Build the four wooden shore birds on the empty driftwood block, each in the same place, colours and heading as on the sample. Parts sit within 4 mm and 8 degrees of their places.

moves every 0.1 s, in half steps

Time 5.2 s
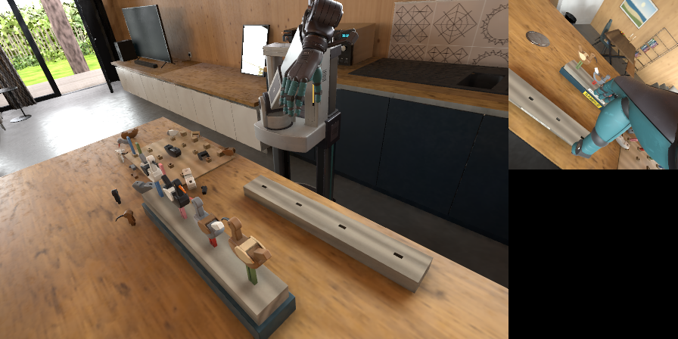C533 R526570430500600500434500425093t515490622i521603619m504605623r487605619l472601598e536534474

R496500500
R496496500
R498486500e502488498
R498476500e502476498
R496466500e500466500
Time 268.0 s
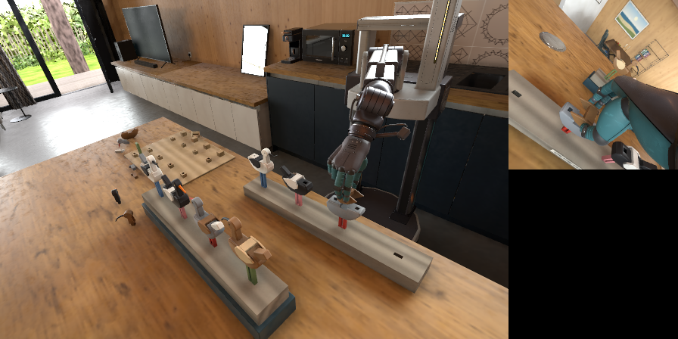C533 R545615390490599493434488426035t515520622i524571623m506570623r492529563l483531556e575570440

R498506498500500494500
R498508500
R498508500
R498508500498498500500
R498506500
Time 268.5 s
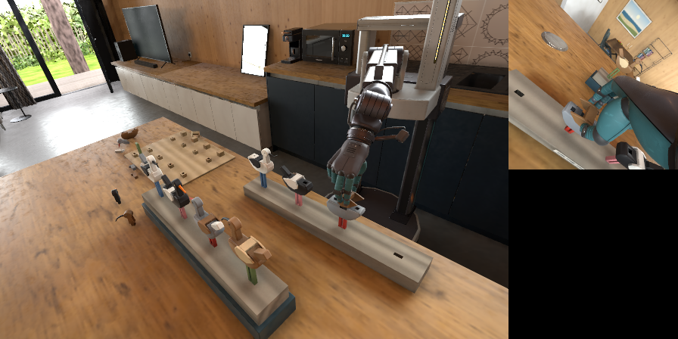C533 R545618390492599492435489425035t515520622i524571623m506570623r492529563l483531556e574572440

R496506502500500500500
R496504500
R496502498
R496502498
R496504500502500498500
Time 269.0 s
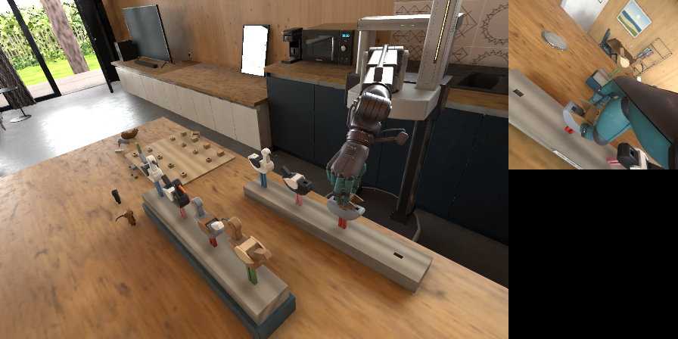C533 R545619389492599493434489425035t515520622i524571623m506570623r492529563l483531556e573573440

R496506500504500496500
R494506500507500492500
R494508500511500489500
R496506500509500491500
hold
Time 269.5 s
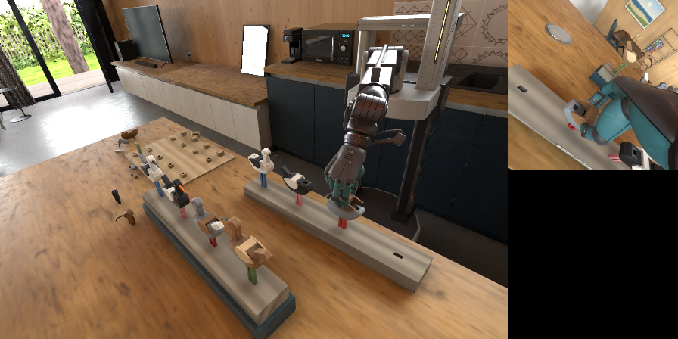C533 R544620389499600499434499425035t516520622i524571623m506570623r492529563l483531556e570572436

hold
hold
R496504500
R496510500
R498510500
R498510502
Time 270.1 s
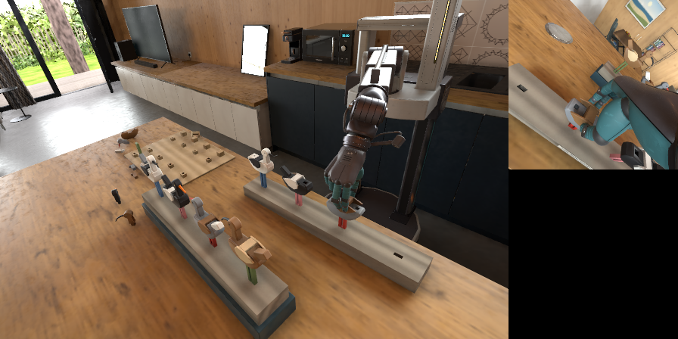C533 R544622389499600499434499425035t516520622i524571623m506570623r492529563l483531556e570573436

R498510502
R498510502
hold
R498502500
hold
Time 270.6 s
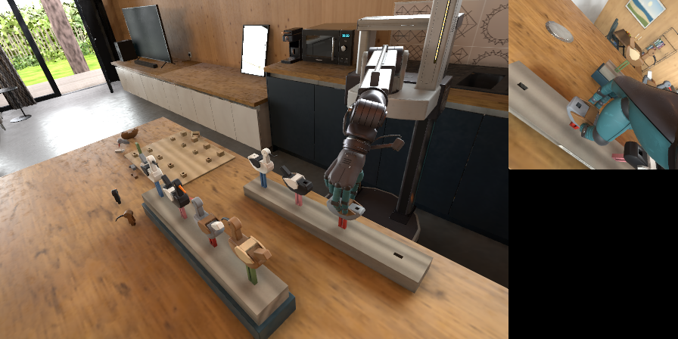C533 R544624389499600499434499425035t516520622i524571623m506570623r492529563l483531556e570575436

hold
Rt501507499i500496499m500495498r500500499
Rt500502500i500499500m500498500r500500499
Rt500499500i500501500m500501500r499500500l499500500
Rr499500500l499500500
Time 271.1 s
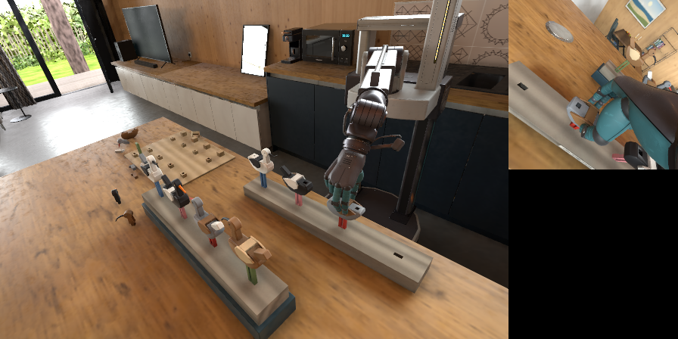C533 R544624389499600499434499425037t516519622i524572623m507570623r492529564l482531556e570575436

Ri500501500m500501500r500500499l501500500
Rt500499500i500501500m500501500r501500500l501500500
Rt500497500i500504500m500504500l501500501
Rt500494500i500508500m500508500r500500503l501499504
Ri500508500m500509500r499501507l501499507
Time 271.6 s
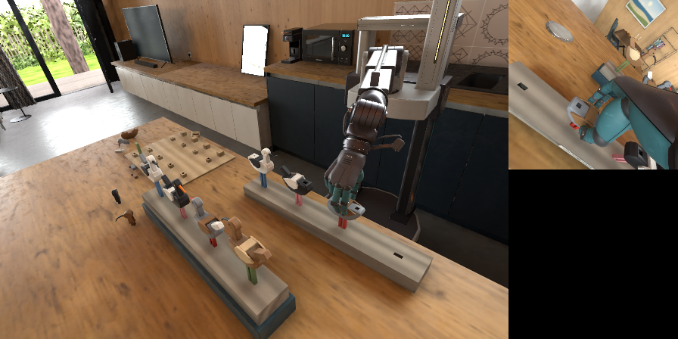C533 R544624389499600499434499425045t516516622i524576623m507575623r492529565l483531557e570575436

Rt500497500r499501505l500500506
R498498502t499500500i500502500r499502509l499501509
R498492502
R498486502r500501506l500501505
R498484502
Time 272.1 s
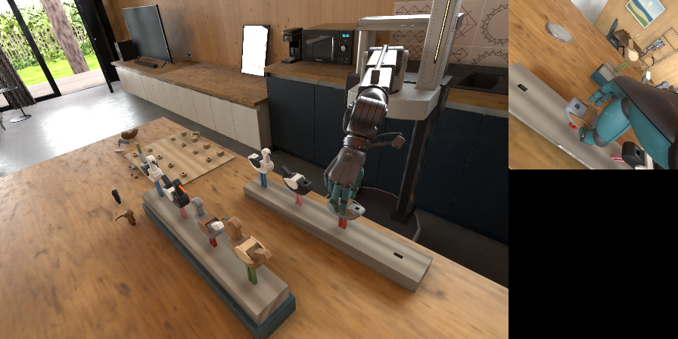C533 R544622389499600499434499425053t515514622i524581623m507581623r491531577l482531568e570573436

R498482500l500501502
R498476500l500501503
R498474502r500501500
R498482502
hold
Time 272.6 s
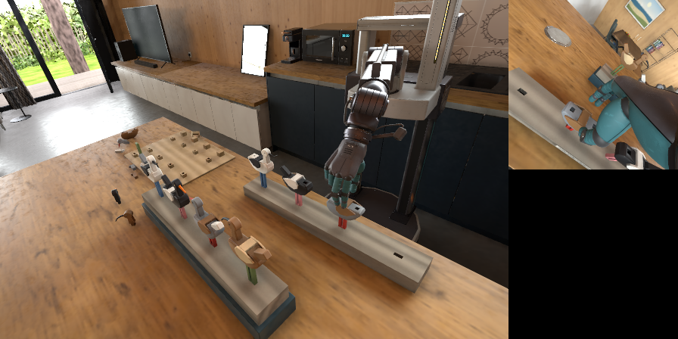C533 R544617389499600499434499425053t515514622i524581623m507581623r491532578l482532570e570569436

hold
hold
R495484516500498500500t500503500i500498500m500496500
R494472536500494500500t500507500i500495500m500493500
R490482565502486502500t500510500i500492500m500495500
R488500591502480502500m500495500
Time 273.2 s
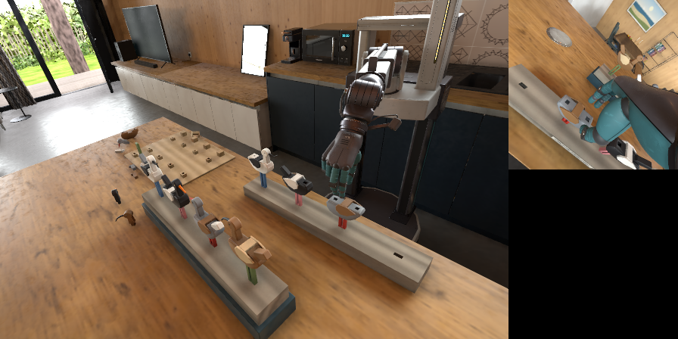C533 R543613397498600500438499421042t515520622i524577623m507576623r491532578l482532570e569566444

R485510605502476502500t500505500i500495500m500495500
R479514607502474502500t500495500m500498500
R467518606504470502500t500502499i499494500m500494499r500499497l501500498
R457518601504466504500t500502500i500498500m500499500r500499500l501500500
R450518597504464504500t500506499i500497499m500498499r500499499
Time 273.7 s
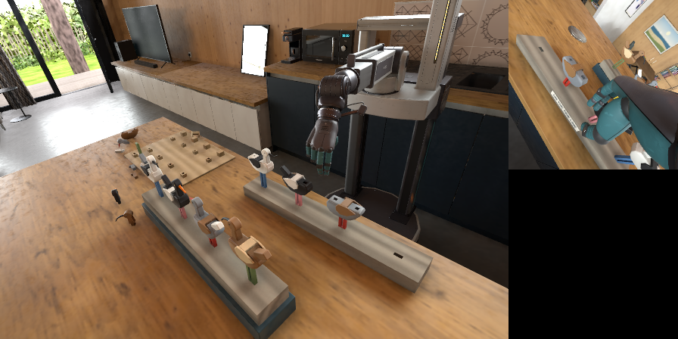C533 R537617426495600500462498408031t515523622i523569623m507570623r492531577l482532569e560570473

R446518593504464504500t500501500i500501500m500501500r500500501
R442518590502462504500
R442518588502462504500i500502500
R442518588502462504500
R442518588502462504500
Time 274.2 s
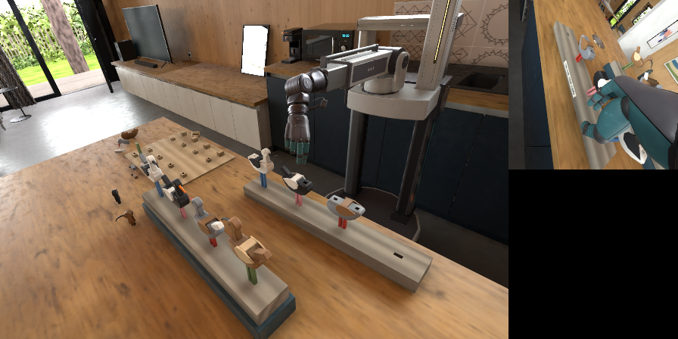C533 R521622451490600498497498400031t515525622i524570623m507570622r492531578l482532570e542574496

R442516588502464504500
R440518590502464504500
R440518588502462506500
R440518586502462506500
R436518586502464504500
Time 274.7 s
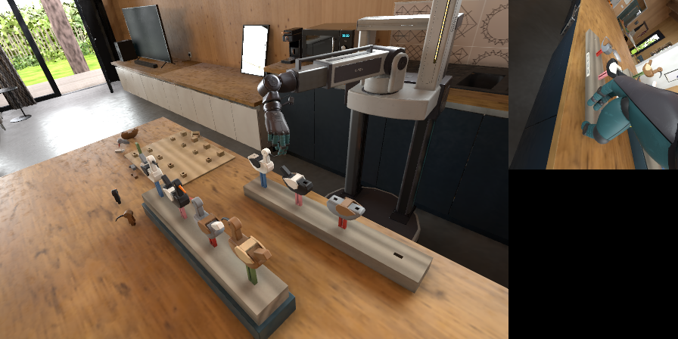C533 R505626475486599493533498406031t515525622i524571623m507570623r492531578l482532570e521578516

R432518584500464504500
R423520577500464504500
R414520564502468502500
R406518552502472502500
R409516542500476502500
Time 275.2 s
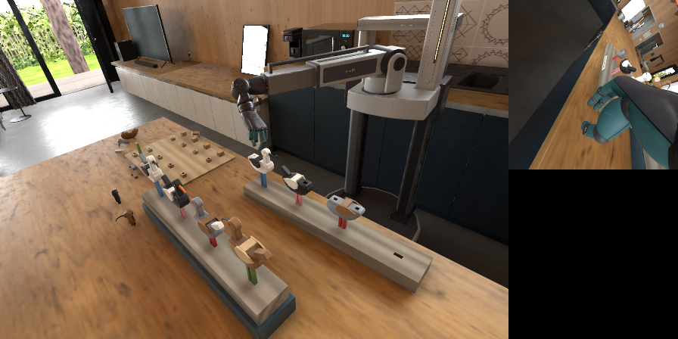C533 R484631495486598487561498421031t515525622i524571623m507570623r492531578l482532570e495582529

R422514535500482502500
R438510526502486502500
R467506512502492502500
R490502503
R500500500
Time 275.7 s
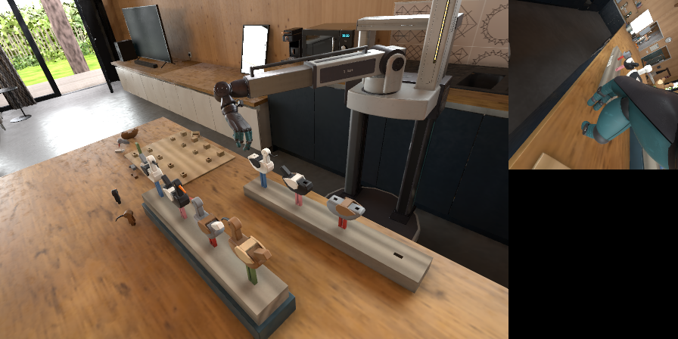C533 R471633501487598485569498428031t515525622i524571623m507570623r492531578l482532570e479584532

hold
hold
hold
R500502498
R502502496
hold
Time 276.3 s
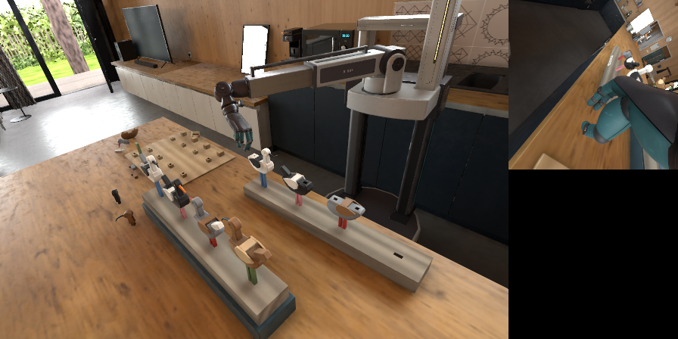C533 R471634500486598485569499428031t515525622i524571623m507570623r492531578l482532570e480584532

hold
hold
B500499500
B502495500
B504489500
B505482500
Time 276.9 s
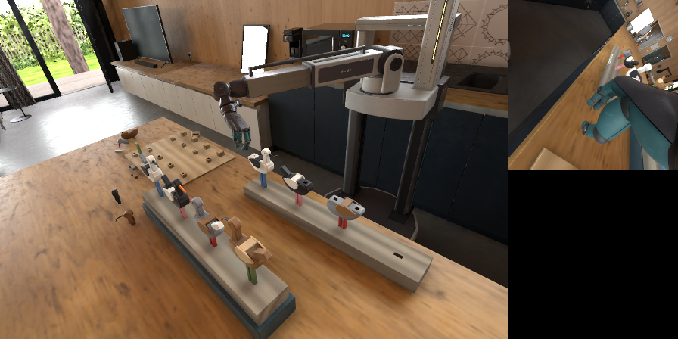C533 R468633501486598485569499428031t515525622i524571623m507570623r492531578l482532570e478584533

B507476500
B510471500
B511466500
B512461500
B515455499
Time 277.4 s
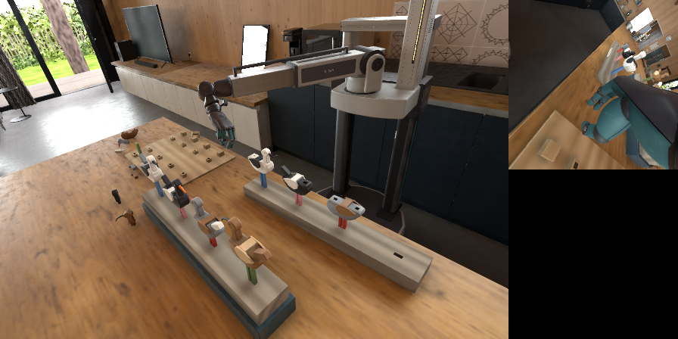C533 R450633509486598485569499428031t515525622i524571623m507570623r492531578l482532570e461584540

B516450499
B517447500
B519443500
B519441500
B520437500
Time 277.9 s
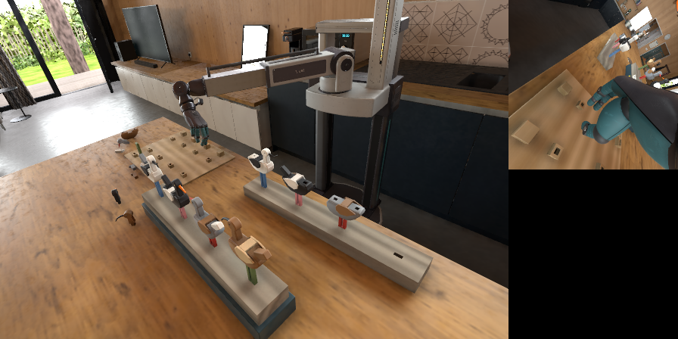C533 R424634521486598485569499427031t515525622i524571623m507570623r492531578l482532570e433584553

B521434500
B522433499
B522433499
B522431500
B522432500
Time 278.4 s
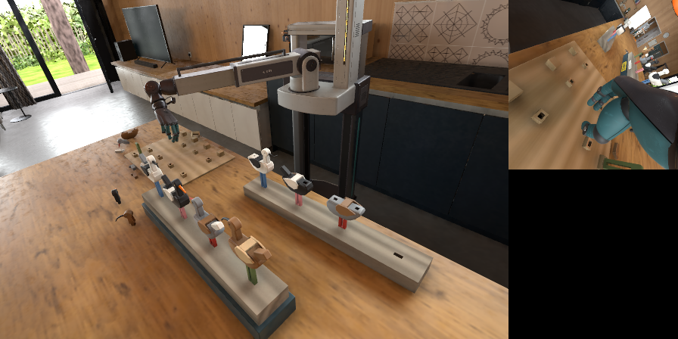C533 R387634537486598485569499427031t515525622i524571623m507570623r492531578l482532570e397584568

B522432500
B521433500
B521434500
B521436499
B520439499
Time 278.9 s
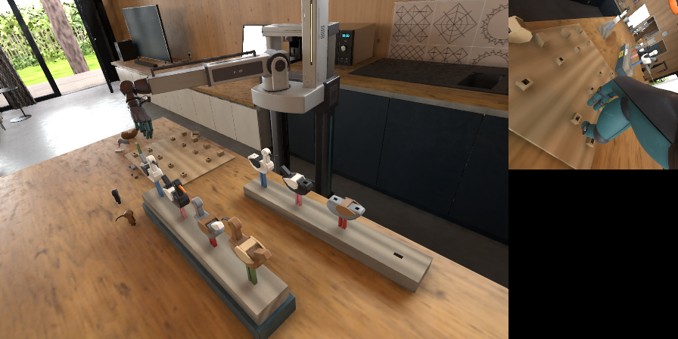C533 R348634554486598485569499427031t515525622i524571623m507570623r492531578l482532570e361584584

B518442500
B517445500
B516449500
B515454500
B514459500
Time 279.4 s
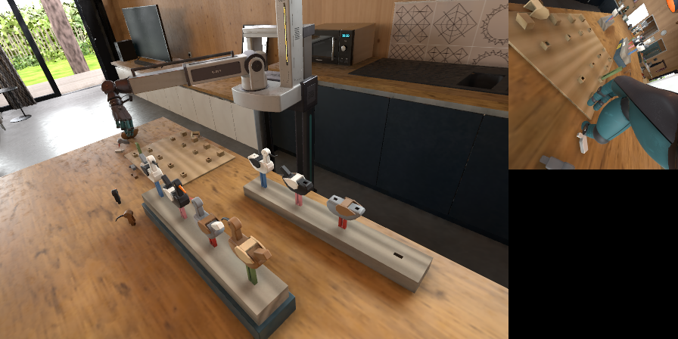C533 R321634566487598485569498427031t515525622i524571623m507570623r492531578l482532570e333584596

B512463500
B510469500
B508474499
B506480499
B505486500
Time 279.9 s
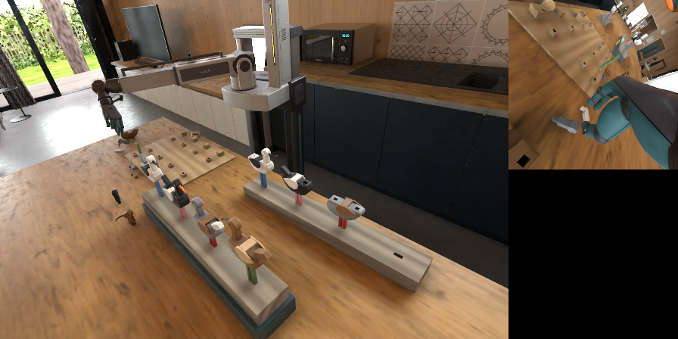C533 R307634572487598485569498427031t515525622i524571623m507570623r492531578l482532570e317584603

B503492500
hold
hold
hold
hold
hold
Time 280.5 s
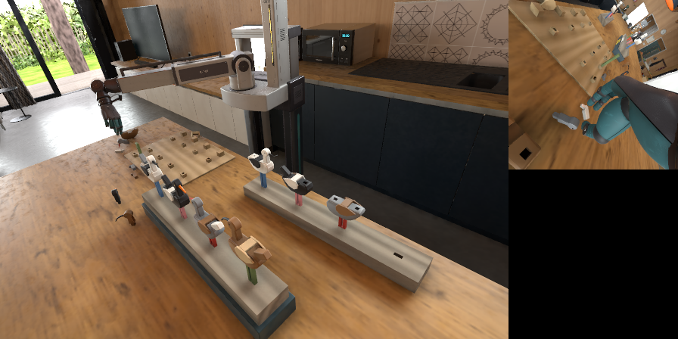C533 R306634573486598485568499427031t515525622i524571623m507570623r492531578l482532570e315584604

R490504503
R482506507500498500500
R486512505
R494516502
R498512500
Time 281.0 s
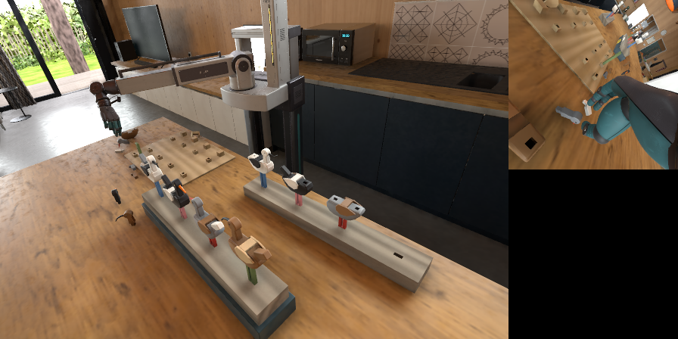C533 R303636574487598485569498428031t515525622i524571623m507570623r492531578l482532570e312586605

hold
hold
hold
hold
R500518498
R502534498
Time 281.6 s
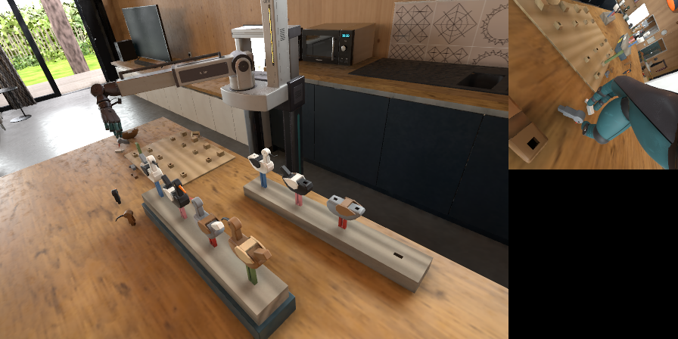C533 R303639574486598485569499428031t515525622i524571623m507570623r492531578l482532570e312588605

R500534500
R500526500
R500520500
R500518498
hold
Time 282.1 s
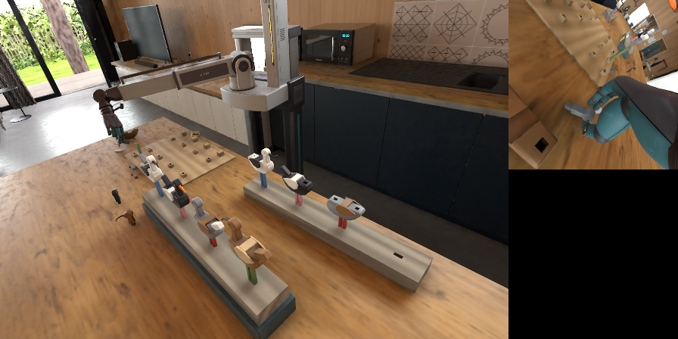C533 R304646574487598485569498428031t515525622i524571623m507570623r492531578l482532570e312594605

hold
R500500500
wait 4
R498500500
hold
hold
hold
Rt500503500i500498500m500497500
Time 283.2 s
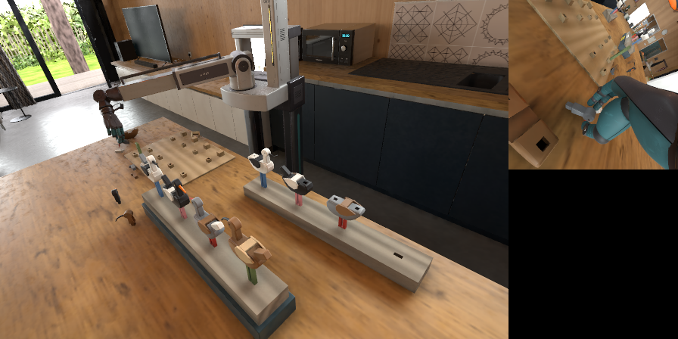C533 R303646574486598485569499428031t515525622i524571623m507570623r492531578l482532570e312594605

Rt500505500i500497500m500496500
Ri500497500m500496500
Rt500504500i500497500m500496500
Rt500504500i500496500m500496500
Rm500496500
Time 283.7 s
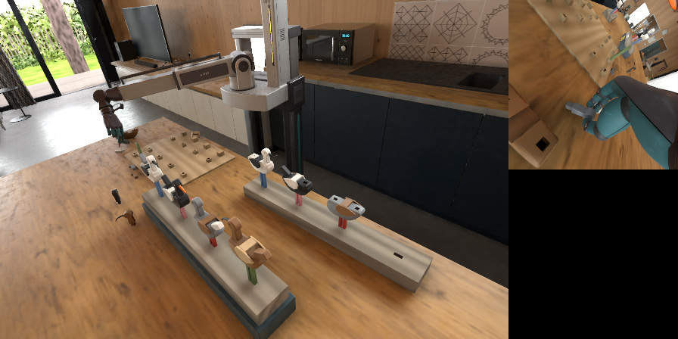C533 R303646574486598485569499428019t515531622i524565623m507564623r492531578l482532570e312594605

Rt500504500i500496500m500496500
Rt500504500i500496500m500496500
Rt500499500i500496499m500501500
Rt500502499i499500500m500499499
Rt501507498i500499500m499497499r500500498l500500499
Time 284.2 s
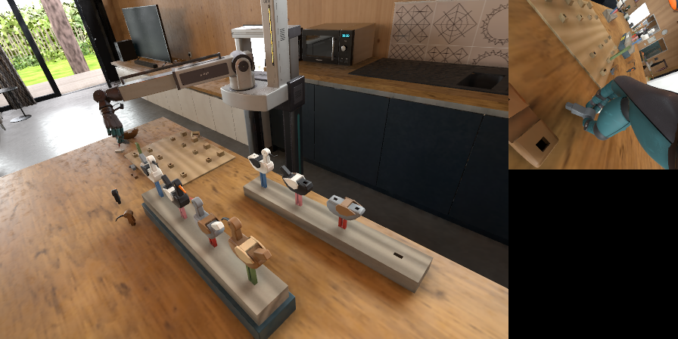C533 R303646574486598485569499428016t515531622i523563623m507563623r492531578l482532570e312594605

Rt501513496i499497499m499494498r500499496l501499497
Rt501513496i499494499m499493498l502499496
R500494498t501510497m500494498r500499496l502499496
R500484498t501509497r500499496l502499496
R504470496500502502500t500508497i500495499m500495498r500499496l501499496
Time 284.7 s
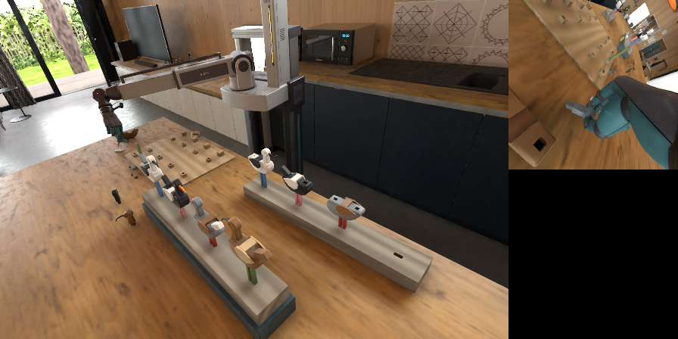C533 R303644574486598485569499428014t515533622i523562623m506562623r492530574l484531565e312593605

R515456489500506504500i500496499r500499496l501499496
R534448476496512506500i500497499r500499496
R555448460491520509500m500496498r500499496l500500498
R569448450491524511500t501508498r500499496l500501499
R576448447491526513500r500500496l500501499
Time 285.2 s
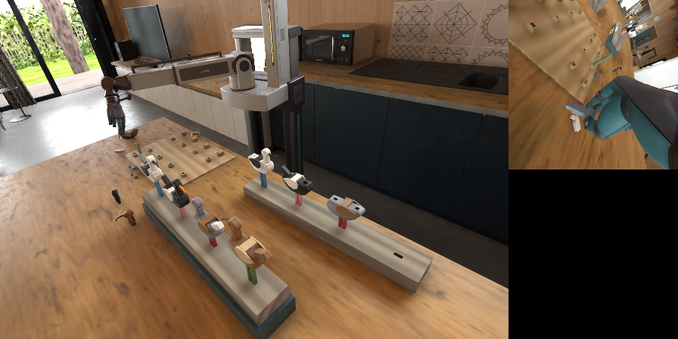C533 R314631566477596483558500419014t515533622i524562623m506562623r492528569l484530560e331581602

R574452447491526513500
R569454450491524511500m500496499r500500497
R561458456493522512500i500498500r500500497
R551468463493518510500
R534478474495512508500
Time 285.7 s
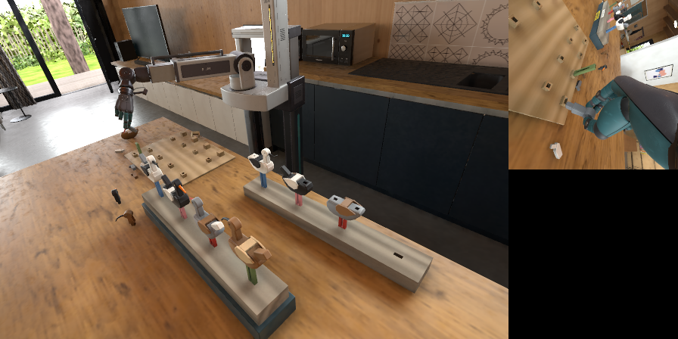C533 R333618553462591484537500407014t515533622i524562623m507562623r492529566l483530558e359573596

R513490487
hold
hold
hold
hold
hold
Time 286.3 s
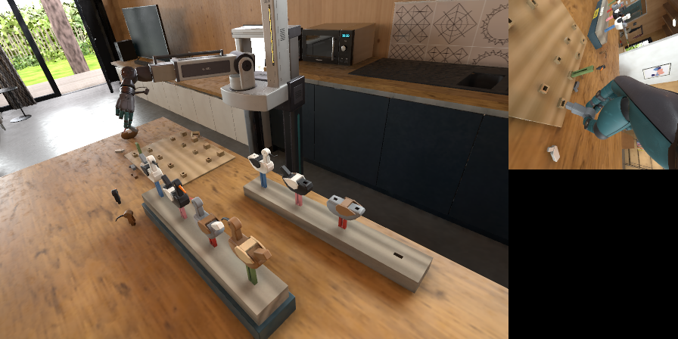C533 R334617552461591484537500407014t515533622i524562623m507562623r492529566l483530558e362572595

B500503500
B500509500
B499515500
B498521500
B498527500
